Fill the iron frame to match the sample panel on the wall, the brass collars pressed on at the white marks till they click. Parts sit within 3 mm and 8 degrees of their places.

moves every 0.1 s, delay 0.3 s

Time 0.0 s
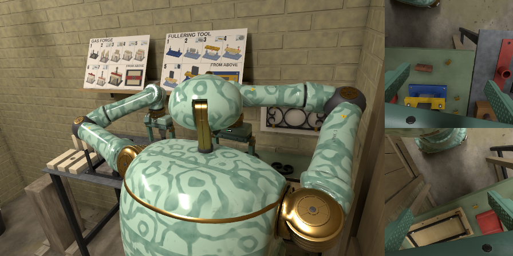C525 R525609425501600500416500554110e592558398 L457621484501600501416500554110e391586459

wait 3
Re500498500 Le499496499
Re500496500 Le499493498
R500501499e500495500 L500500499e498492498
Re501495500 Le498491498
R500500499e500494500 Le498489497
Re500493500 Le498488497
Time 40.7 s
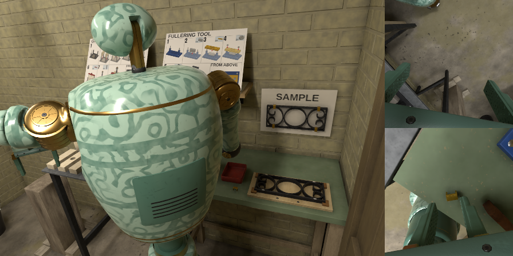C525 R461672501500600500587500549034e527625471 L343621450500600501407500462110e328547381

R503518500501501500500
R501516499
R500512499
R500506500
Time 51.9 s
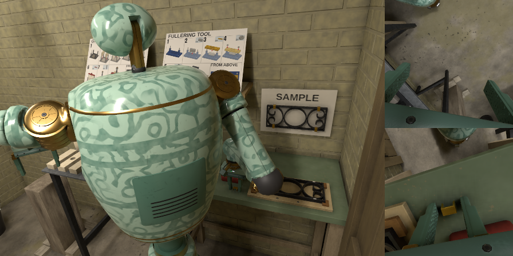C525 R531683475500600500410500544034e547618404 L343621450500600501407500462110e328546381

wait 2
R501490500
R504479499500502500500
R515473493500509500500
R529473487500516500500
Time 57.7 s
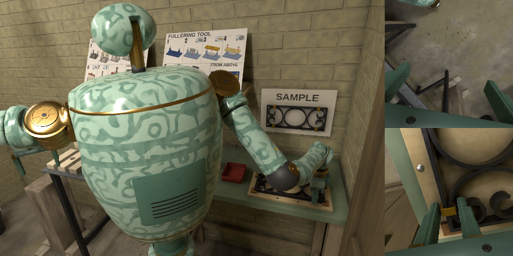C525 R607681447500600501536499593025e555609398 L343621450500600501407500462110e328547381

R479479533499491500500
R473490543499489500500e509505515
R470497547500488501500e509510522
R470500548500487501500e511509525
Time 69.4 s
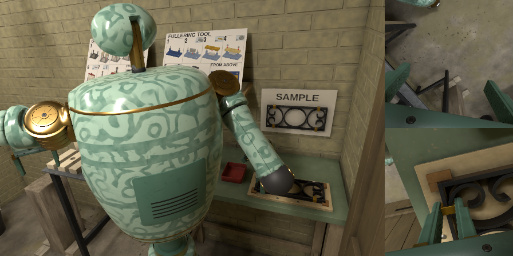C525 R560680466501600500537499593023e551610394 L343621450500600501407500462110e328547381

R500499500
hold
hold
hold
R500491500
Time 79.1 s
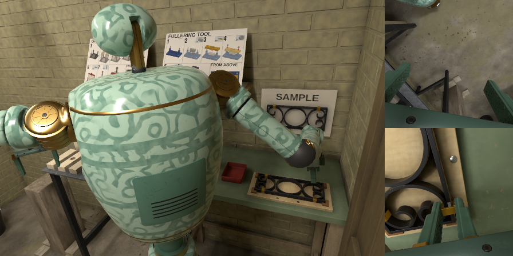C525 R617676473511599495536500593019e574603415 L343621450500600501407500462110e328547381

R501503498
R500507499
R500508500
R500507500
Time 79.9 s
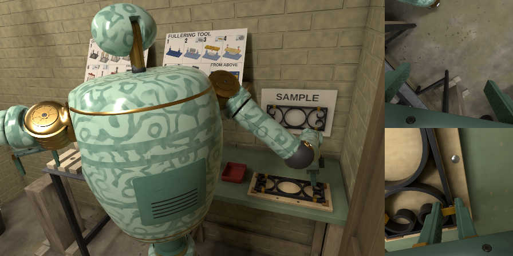C525 R617680472513599495537500593019e573604415 L343621450500600501407500462110e328547381

hold
R499506500
R499508500
R499509500
R499510500
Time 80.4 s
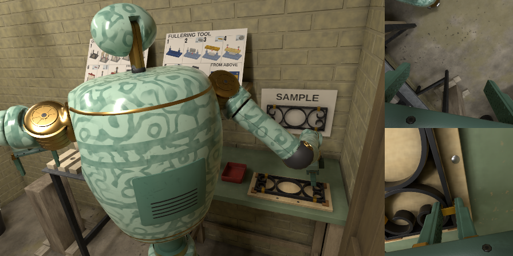C525 R617680472513599495537499593019e573604415 L343621450500600501407500462110e328547381

hold
R499508500
R499505500
R499502500
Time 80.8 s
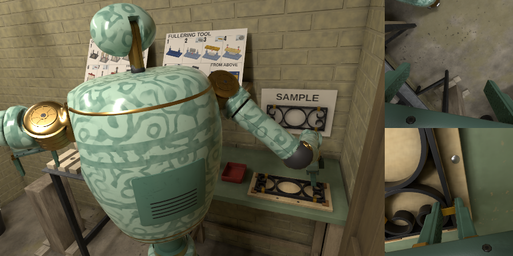C525 R617680472514599495537499593019e573604416 L343621449500600501407500462110e328547381

R499501500
hold
hold
R499501500500500500510
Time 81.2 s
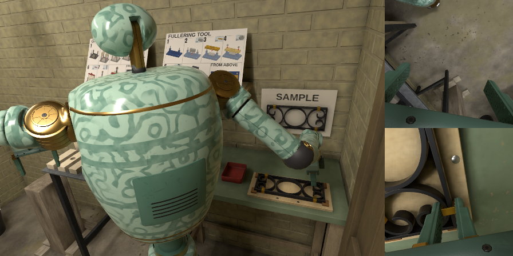C525 R617680472513599495537500593018e573604415 L343621450500600501407500462110e328547381

R499501500500500500507
R499501500
hold
hold
hold
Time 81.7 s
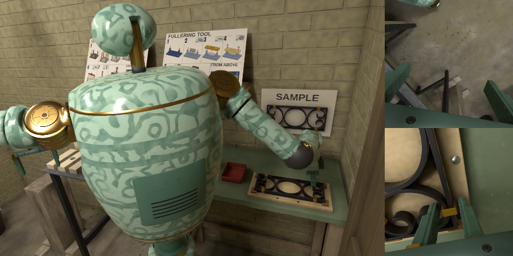C525 R617680472513599495537500593025e573604415 L343621450500600501407500462110e328547381

R500490500
R499480501500500500514
R493474509500496499500
R486471518499492498540
R480471528499487497540e506495505
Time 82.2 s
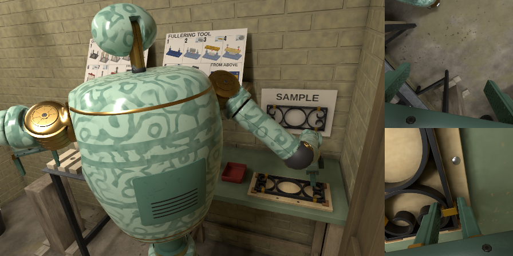C525 R617677472513599495537500593026e574603414 L343621450500600501407500462110e328547381

R475474535499483496540
R472476538498482495530
R473478537499483496500
R478483530499487497500
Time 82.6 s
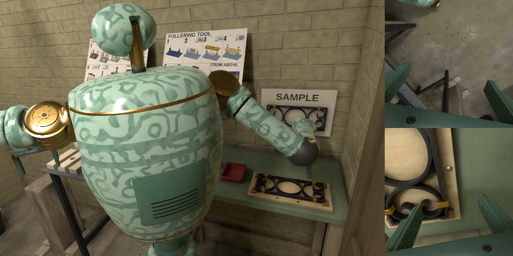C525 R610665481518598497522499597094e576600415 L343621450500600501407500462110e328546381

R485488520500492498500
R492494510
R498498503500499500500
hold
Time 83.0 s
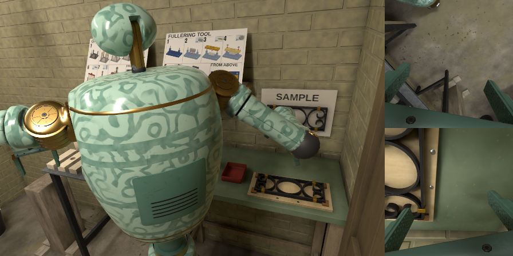C525 R599656495525597500500500600109e580598422 L343621450500600501407500462110e328547381

hold
hold
hold
hold
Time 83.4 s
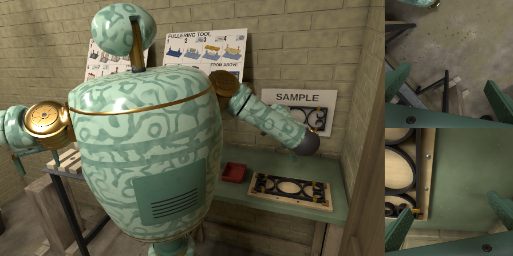C525 R598655497525597501498500600109e580598423 L343621450500600501407500462110e328547381

hold
hold
hold
hold
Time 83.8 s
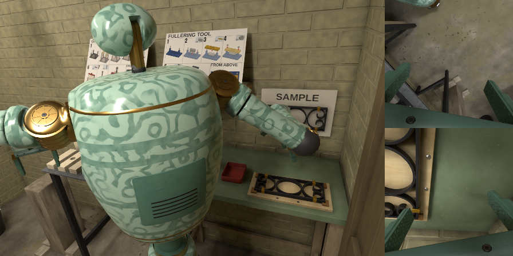C525 R598655497525597501498500600109e580598423 L343621450500600501407500462110e328547381

hold
hold
hold
hold
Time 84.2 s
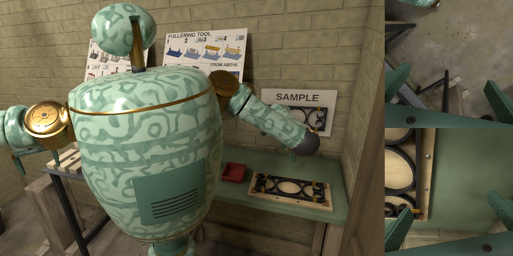C525 R598655497525597501498500600109e580598423 L343621450500600501407500462110e328547381

done
